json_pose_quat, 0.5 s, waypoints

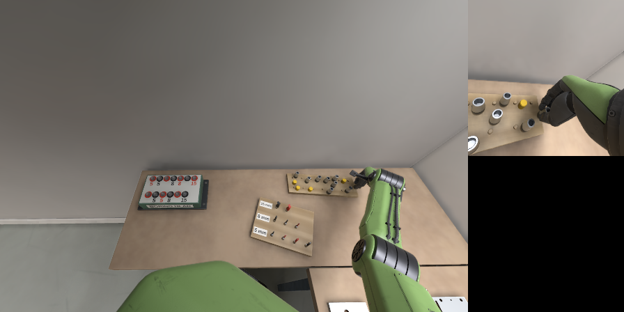R 707 -213 60, 3 0 -100, 99 -12 3, 6, tips 14 37 125, 24 55 125, 6 61 126, -10 40 62. Base. Head 32 53. Camera 114 39 750, 51 32 -80, 53 -85 0
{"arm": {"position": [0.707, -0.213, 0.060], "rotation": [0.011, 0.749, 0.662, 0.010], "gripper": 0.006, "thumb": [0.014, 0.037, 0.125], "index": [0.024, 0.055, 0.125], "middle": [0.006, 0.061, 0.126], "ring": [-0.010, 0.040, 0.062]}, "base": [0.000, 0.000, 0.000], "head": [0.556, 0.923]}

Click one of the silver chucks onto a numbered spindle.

{"arm": {"position": [0.699, -0.197, 0.163], "rotation": [0.011, 0.743, 0.669, 0.012], "gripper": 0.000, "thumb": [0.016, 0.053, 0.120], "index": [0.022, 0.047, 0.123], "middle": [0.006, 0.052, 0.122], "ring": [-0.010, 0.041, 0.057]}}
